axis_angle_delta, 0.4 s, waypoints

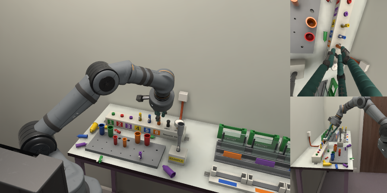R 609 -142 947, 49 15 -86, 40 83 38, 23. Base. Camera -390 -394 1641, 82 27 -50, 32 -95 2

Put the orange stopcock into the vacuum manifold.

position: 2.5 0.7 0.5; rotation: 0.01 0.76 -0.65 33.2
base: 0.0 0.0 0.0
